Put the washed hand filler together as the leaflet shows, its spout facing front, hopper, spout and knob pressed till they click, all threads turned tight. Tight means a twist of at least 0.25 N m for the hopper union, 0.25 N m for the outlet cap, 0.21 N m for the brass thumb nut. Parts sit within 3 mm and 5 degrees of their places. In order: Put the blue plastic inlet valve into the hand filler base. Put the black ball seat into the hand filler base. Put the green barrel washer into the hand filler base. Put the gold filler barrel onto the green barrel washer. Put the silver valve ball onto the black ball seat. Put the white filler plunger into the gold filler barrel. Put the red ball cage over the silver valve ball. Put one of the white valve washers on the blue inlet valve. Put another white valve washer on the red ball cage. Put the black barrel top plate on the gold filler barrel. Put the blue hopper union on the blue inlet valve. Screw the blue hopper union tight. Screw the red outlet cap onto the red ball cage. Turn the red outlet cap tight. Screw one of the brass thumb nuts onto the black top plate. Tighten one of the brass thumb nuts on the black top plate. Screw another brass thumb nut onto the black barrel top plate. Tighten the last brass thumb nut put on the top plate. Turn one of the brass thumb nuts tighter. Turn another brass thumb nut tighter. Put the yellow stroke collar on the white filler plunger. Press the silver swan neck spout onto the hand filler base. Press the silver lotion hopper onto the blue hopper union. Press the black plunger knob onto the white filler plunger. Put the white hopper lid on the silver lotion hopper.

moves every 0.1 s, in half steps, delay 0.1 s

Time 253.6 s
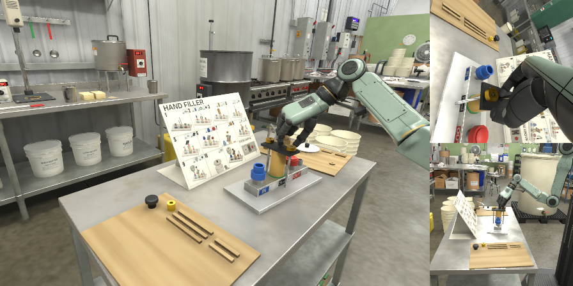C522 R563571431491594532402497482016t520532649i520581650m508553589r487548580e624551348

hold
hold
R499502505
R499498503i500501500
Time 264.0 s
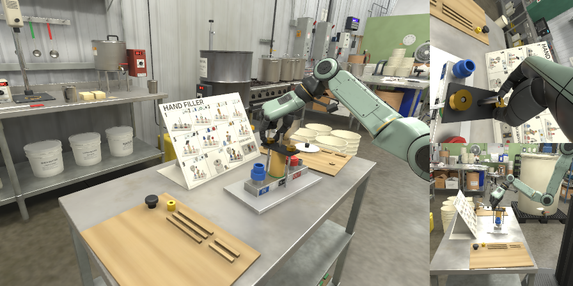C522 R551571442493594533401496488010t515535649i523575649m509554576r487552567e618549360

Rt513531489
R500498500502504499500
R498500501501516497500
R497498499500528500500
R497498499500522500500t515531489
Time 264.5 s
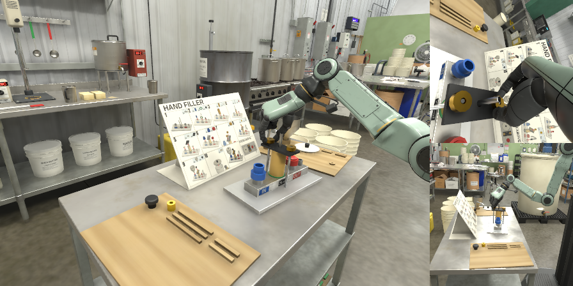C522 R550571443495594534400497492010t515535649i523575649m509554576r487552567e618549359

hold
R500498500
Rt517532489i501479493
Rt514524493i501484495
R500500500500500500500t505508499i500494499
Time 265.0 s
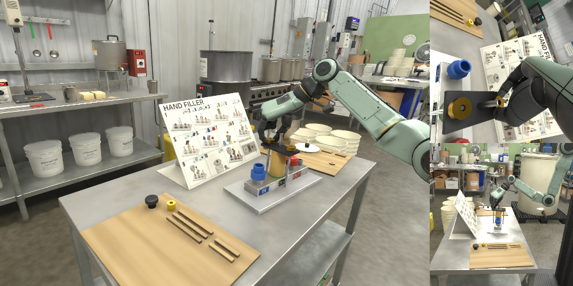C522 R550571442497594534400497501011t514535649i522575649m509554576r487552567e618549357

R498500501500498500500t500499500i501500500
Ri500501500
Ri500501500
Rt501500500i500501500
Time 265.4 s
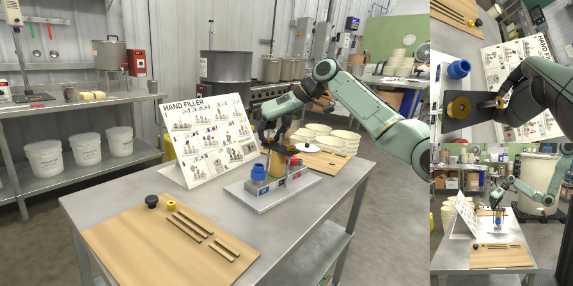C522 R550571443497594534400497499014t513532649i523576649m509554576r487552567e618549358

Rt501498500i500503500
Rt503494499i499508500m500499504r500498504
R500498500t505494499i498508500m500499507r500497507
R500484500t504497500i497505501m499500507r500497508
R502464499t503501500m499500507r500499507
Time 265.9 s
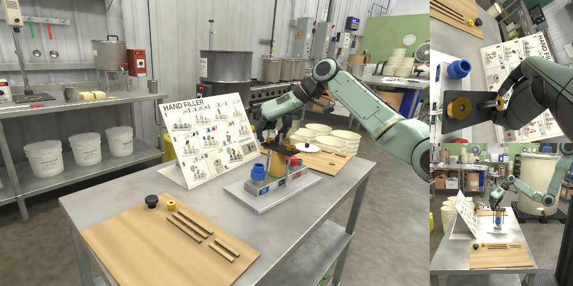C522 R550571443497594534400497500022t516527648i522583649m509553580r487550571e618549357

R502446496499496498500i499499500m500499506r500500505
R505434492499490498500i500498500m500500503r500500503
R511428484500480500500m500500503r500500502
R518432475500470500500
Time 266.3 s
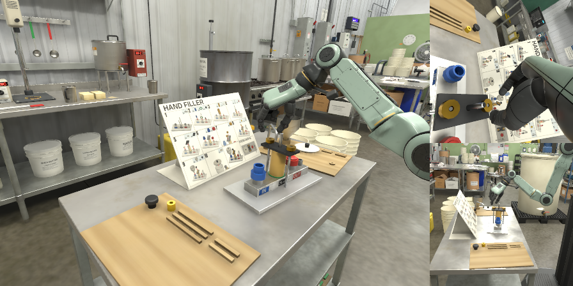C522 R551560442496594534400497496021t519528648i520585650m508552588r487549578e616548362

R523450472498466501500
R525470471497466499500
R527496468499466498500
R529518467499466498500
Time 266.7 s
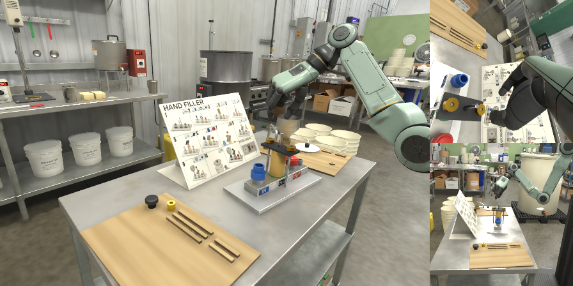C522 R555548436488594532404497473021t519528648i520584650m508552589r487549579e616547367

R532548467497466499500
R533570469497468499500
R525574476498476501500
R519568484500486500500
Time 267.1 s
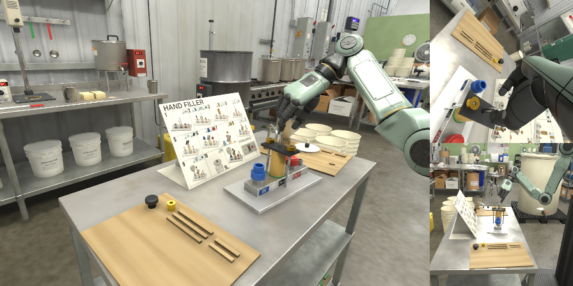C522 R561558428480594528414497449021t519528648i520584650m508552589r487549579e620548363

R509554492499492498500
R502538496
R500522500
hold
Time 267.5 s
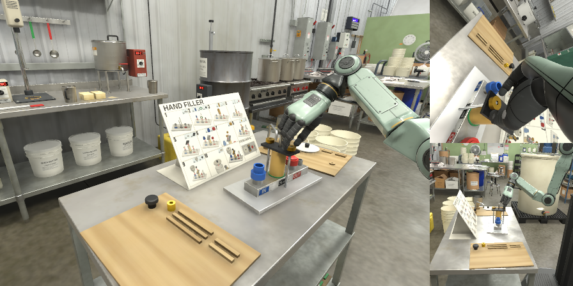C522 R564570426478594526418497443021t519528648i520584650m508552589r487549579e622549357

hold
hold
Rt500503500i500496500
Rt500504500i500494500
Rt500504500i500494500
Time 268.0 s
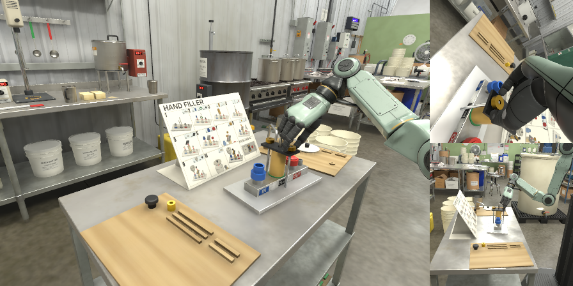C522 R564571426478594526418497443020t519529648i520583650m508552589r487549579e622549357

Rt500499500i500494500
Ri501494500
Rt501504499i501495498
Rt501513497i502488496m500500497r500500498
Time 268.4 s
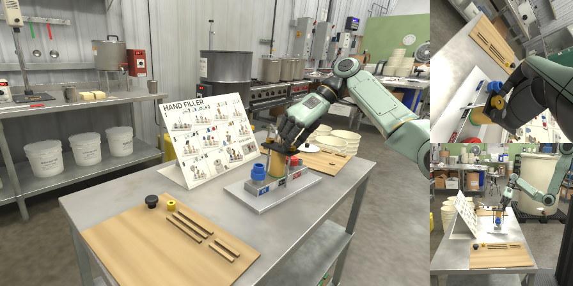C522 R564571426478594526418497443016t519530649i520577651m508552589r487549579e622549357

Rt502522494i503479492m500500496r500500496
Rt502527492i504474490
Ri505474490m500500496r500500497
Ri505473490m500500496r500500497
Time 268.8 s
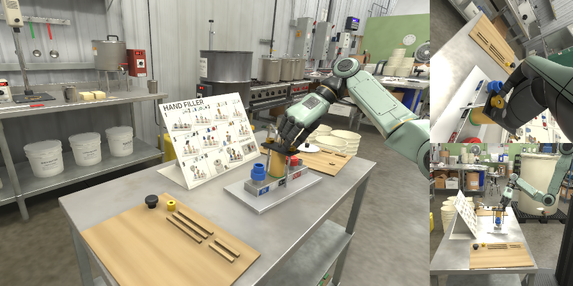C522 R564571426479594526418497443012t520534648i521576650m508553586r487549576e622549357

Rm500500496r500500497
Rm500500496r500501497
Rm500500496r500501497
hold
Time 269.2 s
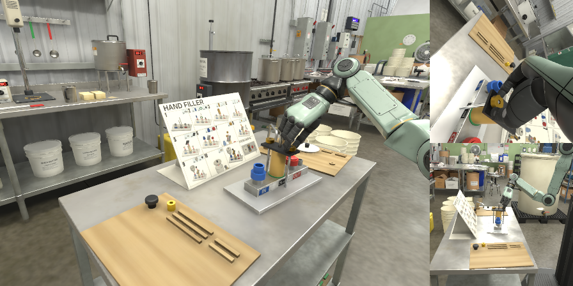C522 R564571426479594526418497443012t519534648i522576650m508553581r487549572e622549357

R501500497500508500500t503525492m500501497r500501497
R501500497500522500500
R501498497500532500500
R501498497502536499500i503474490m500500499r500501499
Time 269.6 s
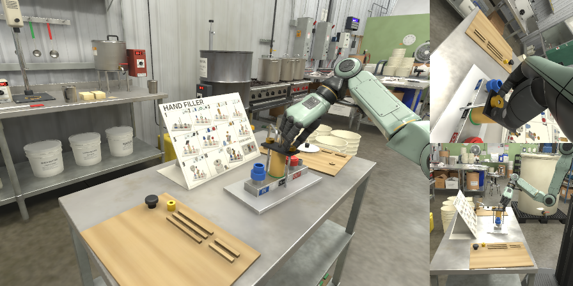C522 R564571426481594528413497450012t519534648i522575650m508554577r487551569e622550355

R499498498502538499500
R499498498501538502500t507525492i503475490
R500498500501528502500
R501498502503514501500t510526492i504476491
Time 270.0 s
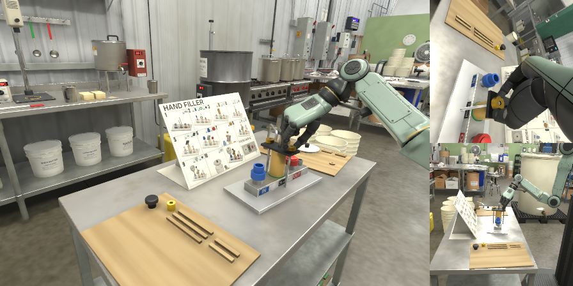C522 R563571426489594532403497476011t515534648i522574649m508554576r487551568e625551346

hold
hold
hold
hold
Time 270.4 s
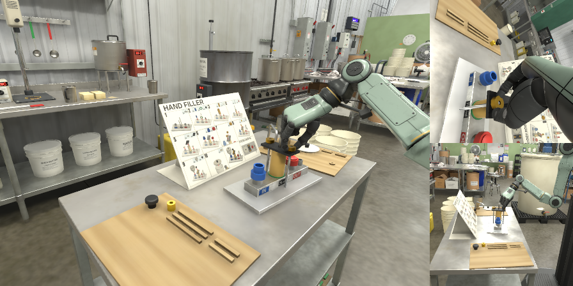C522 R563571426490594533402496481011t516534648i524574650m508554576r487551568e625551344

R500500500499516498500
R500500500499532498500t510526492
R500500500502538499500
R500500500502536499500t511527491i501477491
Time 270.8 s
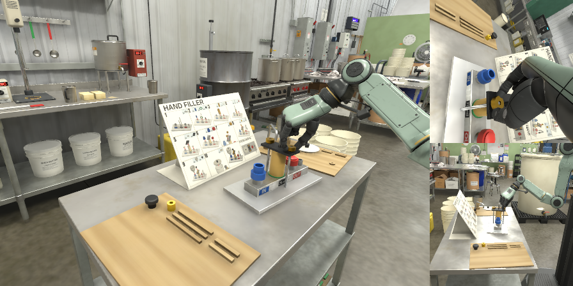C522 R563571426496594533400497496011t516534648i524573650m508554576r487551568e626551342

R501500502503522501500
R501498502t513527491
R501498502500504500500i504478492
hold
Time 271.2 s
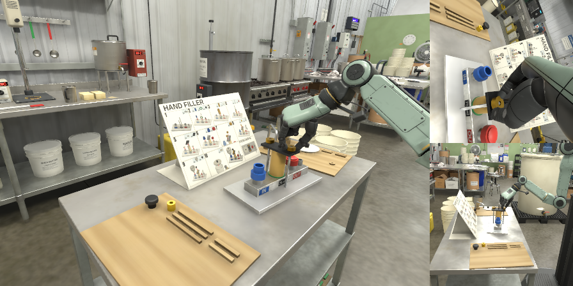C522 R563571426500594534400497508011t518534648i521574649m508554576r487551568e628551338

hold
R500500500500516500500
R498500501500532500500
R497500499500538500500
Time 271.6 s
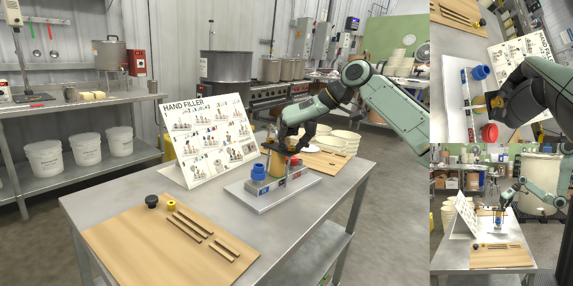C522 R563571426503594534401497517011t519534648i523574650m508554576r487551568e628551337

R497500499502536499500
R500500500503522501500
hold
R500500500500502500500
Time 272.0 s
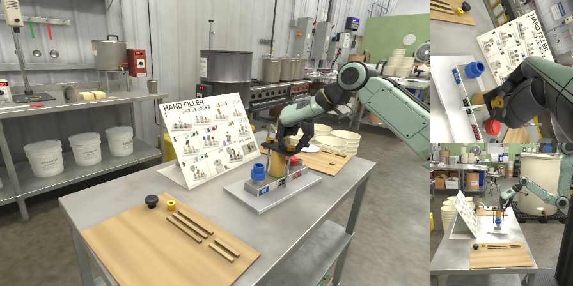C522 R563571426510594533407497536011t519534648i523574650m508554576r487551568e630551335

hold
hold
R500500500500516500500
R498500501500532500500
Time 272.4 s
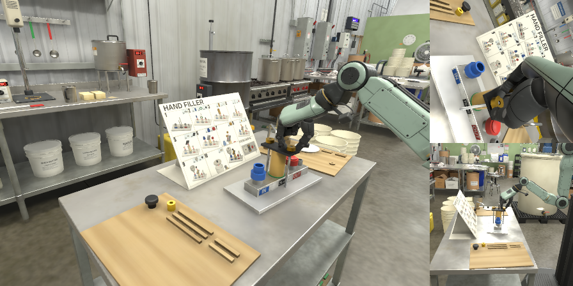C522 R563571426510594533407497537011t519534648i523574650m508554576r487551568e630551335

R498500501500538500500t511526491i502477491
R498500501500536500500
R498500501502522499500
Rt512527491i503478492
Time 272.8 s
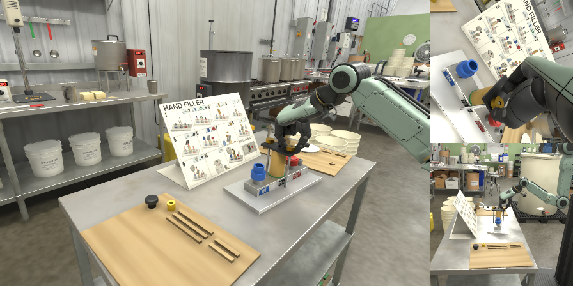C522 R563571426518594529419497559011t518534648i521574649m508554576r487551568e631551335

R502500499500504500500
hold
hold
R502500499500500500500t510521494i503484495
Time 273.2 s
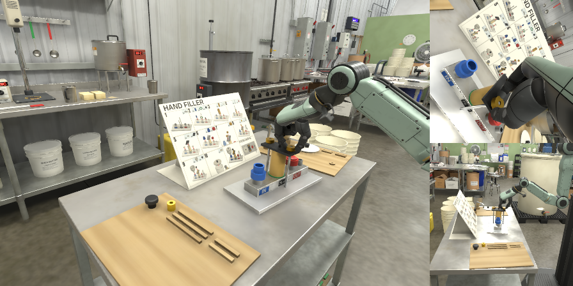C522 R563571426519594529420497560011t518533648i521574649m508554576r487551568e631551336

R502500499500498500500t504507499i501494499
R502500499500498500500t500499500i499500500
R500500500500496500500i499500500
R503500501500494500500t500499500i499500500
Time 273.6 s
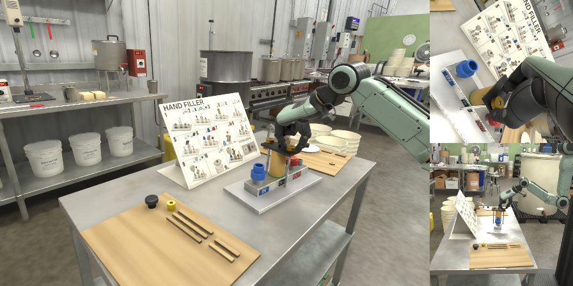C522 R563571426518594529419497558014t518532648i521576650m508554576r487551568e631551336

R503500501500492500500i500500499
R502500499501482502500t500497500i500502499
R502500499501470502500t500496500i499504499
R502498499500466500500t500497500
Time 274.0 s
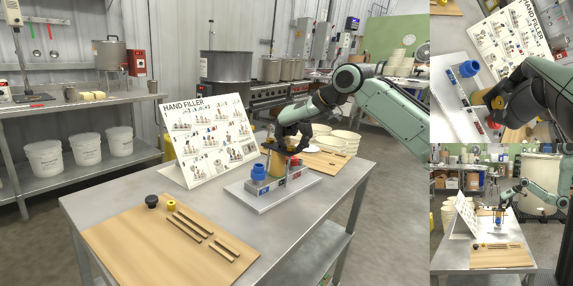C522 R563571426514594531413497548017t518530648i521578649m508554576r487551568e631551335

R502498499500466500500t501500500i500503500m500499503r500499503
R503500501500466500500m500499507r500499506
R503502501498466501500i500501501m500500507r500499506
R503500501498466501500m500500507r500499506
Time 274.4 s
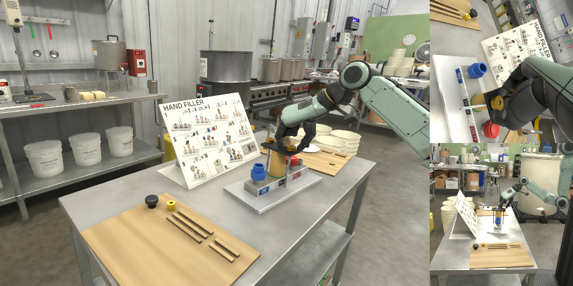C522 R563571426505594534403497524019t519529648i520581649m508552581r487550572e630551335

R503500501499466498500i500501500m500500506r500498505
R503500501499466498500m500499504r500499504
R502500499500468500500m500500503r500499503
R503500501498468501500m500500502
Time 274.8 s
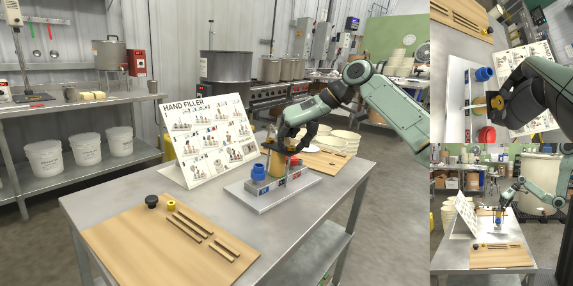C522 R564571426496594535400497497019t519529648i520583650m508552588r487549578e627551339

R503500501497466499500
R503500501499466498500
R503500501500466500500
R503500501498466501500
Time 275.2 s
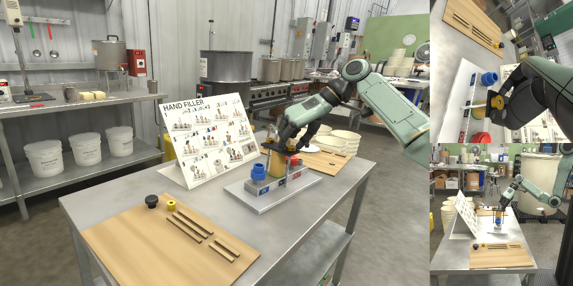C522 R564571426488594532404497471020t519529648i520583650m508552589r487548580e625551346

R503500501497466499500
R501500502499466498500
R502500503499470498500
R501500502500482500500
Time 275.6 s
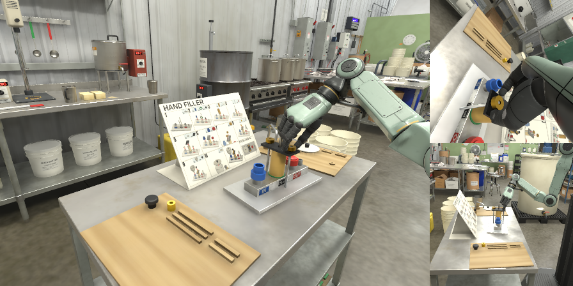C522 R564571426479594528415497447020t519529648i520583650m508552589r487548580e623550354

hold
hold
Rt500501500i499500500
Rt501504500i500497500
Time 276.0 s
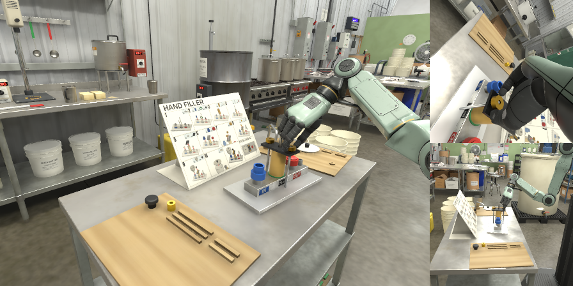C522 R564571426478594527418497443020t519529648i520583650m508552589r487548580e622549357

hold
Rt500504500i500496500
Rt500499500i500497500
Ri500496500
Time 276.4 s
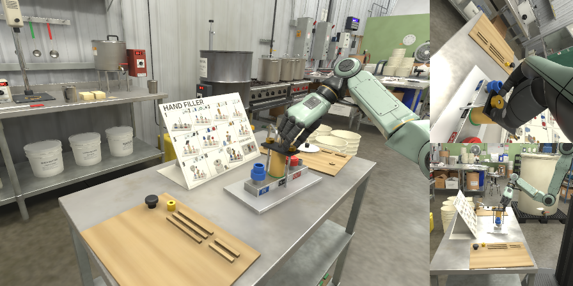C522 R564571426478594527418497443015t519532649i520580650m508552589r487548580e622549357

Ri500496500
Ri500501500
Rt501510498i501492498m500500499r500500498
Rt501516497i502486496m500500496r500500496
Rt501512497i502489497
Rt501512497i502488497m500500496r500500496
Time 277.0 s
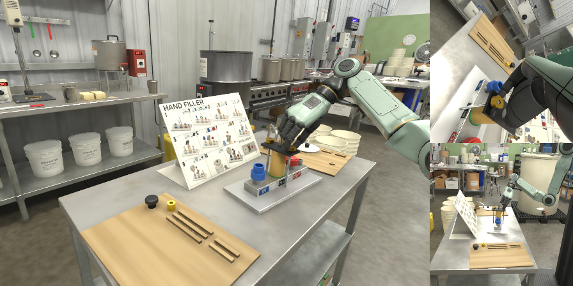C522 R564571426478594527418497443012t520533648i521577650m508552588r487548578e622549357

Rt501515497i502485496m500500496r500500497
Rt501517496i503483495m500500496r500500497
Rt501520494i503480493m500500496r500501497
Rt502524492i504476491m500500496r500501497
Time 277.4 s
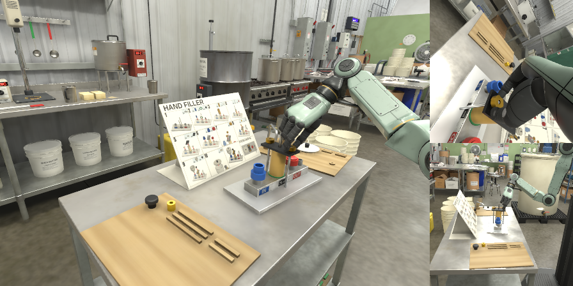C522 R564571426478594527418497444012t520534648i521576650m508552582r487548573e622549357

Rt502526491i504474490m500500496r500501497
Rm500501497r500501497
Rm500501498
hold
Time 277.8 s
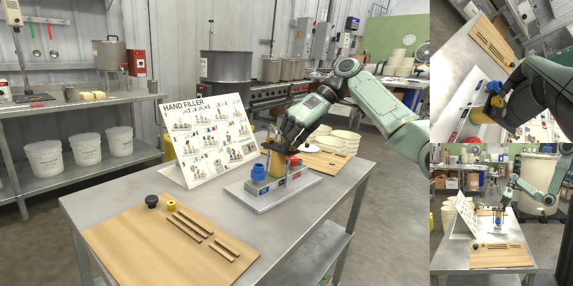C522 R564571426478594527417497444011t520535648i521576650m509553577r487550569e622549357

Rm500501499r499502499
hold
R499500498499502498500
R499500498499514498500
R499500498500528500500
R499500498501534502500
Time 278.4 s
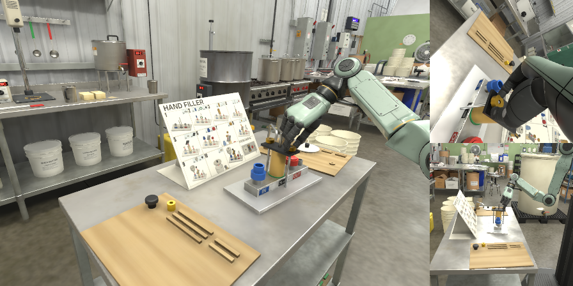C522 R564571426480594527415497448012t520535648i521576650m509554576r486552567e622550355

R497498499501536502500
R497498499500536500500
R498498501502534499500t507526492i504477492
R500498500503522501500
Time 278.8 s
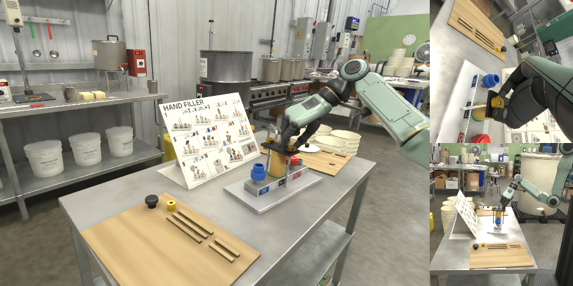C522 R564571426488594531404497472011t515534648i521574649m509554576r486552567e624551347

Rt509526492
hold
Rt510527491
R501498502499504498500
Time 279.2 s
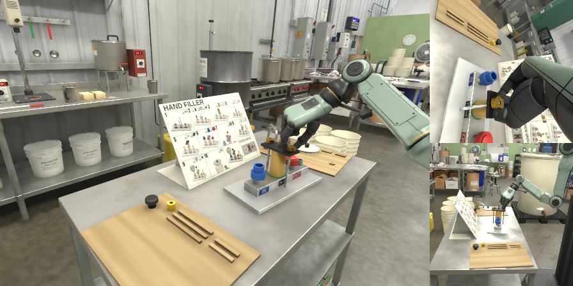C522 R563571426490594533402496481011t515534648i522574649m509554576r486552567e625551344

R500498500499516498500t511527491
R500498500502530499500
R500498500502536499500
R500498500502536499500
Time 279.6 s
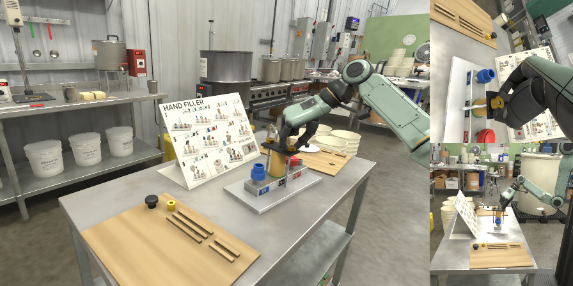C522 R563571426496594533400497496011t514534648i522574649m509554576r486552567e626551341

R500498500503524501500t513527491
hold
Rt516528491i502479492
hold
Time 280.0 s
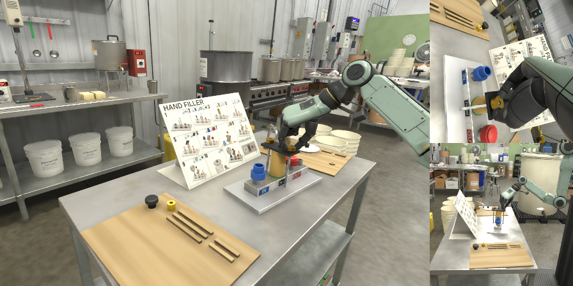C522 R563571426500594535400496509011t515534648i522574649m509554576r486552567e628551338

R501500502499504498500
R501500502499518498500
R500500500500532500500
R498500501500538500500
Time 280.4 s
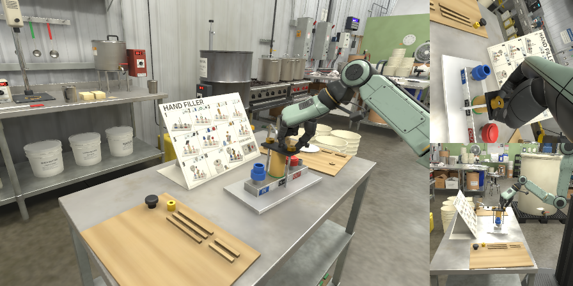C522 R563571426503594534401497517011t515534648i521574649m509554576r486552567e628551337

R498500501500536500500t515528490
R501500502500524500500
hold
hold
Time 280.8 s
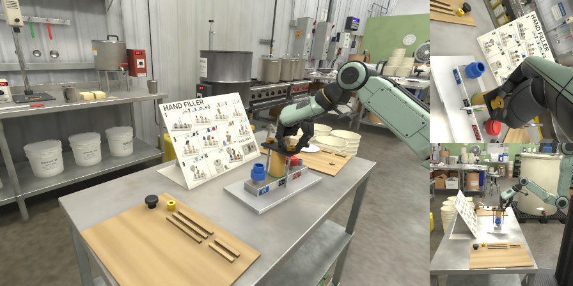C522 R563571426510594532407497536011t516534648i521575649m509554576r486552567e630551335

R500500500502518499500t516528490
R498500501502532499500
R498500501500538500500
R500500500500536500500
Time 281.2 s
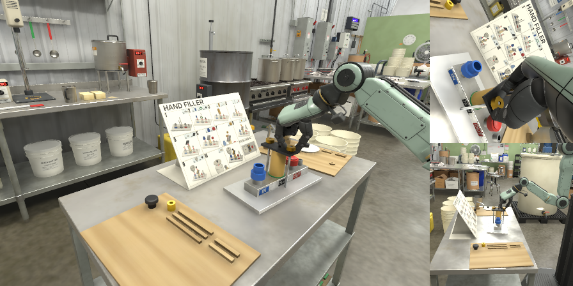C522 R563571426515594531413498549012t516534648i521575649m509554576r486552567e631551335

R500500500500524500500
hold
hold
R498500497500500500500
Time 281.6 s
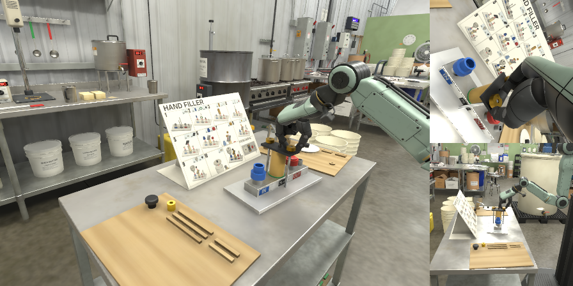C522 R564571427519594529421497561010t519535648i521574649m509554576r486552567e630551336

hold
hold
hold
R492500491t510522493i502482494
R489500490500498500500t504509498i501492498
